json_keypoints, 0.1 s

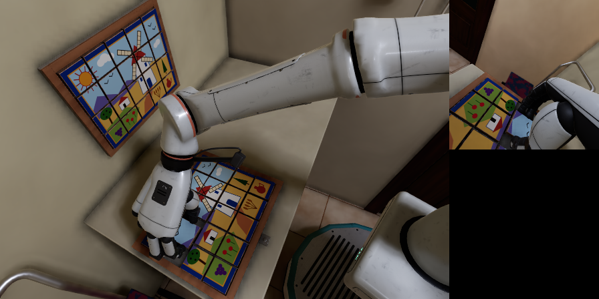R 517 376 882, 0 -1 -100, -27 96 -1, 50, tips 22 31 177, 34 102 178, 9 102 178, -14 60 79, -31 60 72. Base. Camera 291 413 1437, 46 -39 -79, -72 -69 -8
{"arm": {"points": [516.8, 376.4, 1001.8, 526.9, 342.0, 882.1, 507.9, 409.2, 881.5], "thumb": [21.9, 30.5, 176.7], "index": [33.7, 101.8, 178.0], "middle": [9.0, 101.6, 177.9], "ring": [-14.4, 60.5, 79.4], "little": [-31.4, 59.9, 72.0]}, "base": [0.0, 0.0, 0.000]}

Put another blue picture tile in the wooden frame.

{"arm": {"points": [516.4, 376.8, 996.3, 526.7, 341.9, 876.6, 507.4, 410.1, 876.0], "thumb": [21.9, 29.4, 176.7], "index": [33.6, 103.3, 178.0], "middle": [9.2, 102.6, 177.9], "ring": [-14.4, 59.4, 79.4], "little": [-30.8, 59.9, 71.8]}, "base": [-0.1, -0.2, 0.000]}
